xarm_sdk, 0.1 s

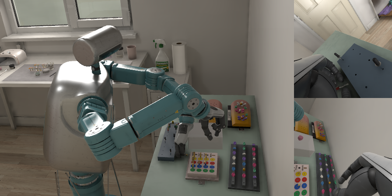R 541 -419 216, 5 2 -100, 88 47 6, 5, tips 15 33 124, 16 61 126, 6 44 74. L 458 -212 -5, 0 0 -100, 39 92 0, 7, tips 18 -31 106, 18 -63 107, 6 -43 74. Base. Camera 282 -1392 879, 4 89 -45, 99 -9 -9
right.set_servo_cartesian([540.9, -419.3, 216.2, 176.6, 0.2, 117.8])
right.set_gripper_position(43)
right.move_thumb(14.9, 32.6, 124.4)
right.move_index(15.8, 61.3, 125.5)
right.move_middle(6.3, 43.5, 73.8)
left.set_servo_cartesian([457.7, -212.1, -4.7, 180.0, -0.1, 157.2])
left.set_gripper_position(66)
left.move_thumb(17.8, -30.8, 106.3)
left.move_index(18.0, -63.2, 107.1)
left.move_middle(6.4, -43.3, 74.0)
base.move(0.0, 0.0, 0.0)

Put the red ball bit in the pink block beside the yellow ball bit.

right.set_servo_cartesian([541.2, -419.5, 215.8, 176.6, 0.2, 117.8])
right.set_gripper_position(41)
right.move_thumb(15.0, 32.5, 124.6)
right.move_index(15.7, 61.4, 125.8)
right.move_middle(6.3, 43.5, 74.0)
left.set_servo_cartesian([457.8, -212.0, -4.7, 179.9, -0.1, 157.2])
left.set_gripper_position(68)
left.move_thumb(17.9, -30.8, 106.4)
left.move_index(17.0, -63.2, 108.3)
left.move_middle(6.4, -43.4, 74.0)
base.move(-0.1, 0.3, 0.0)
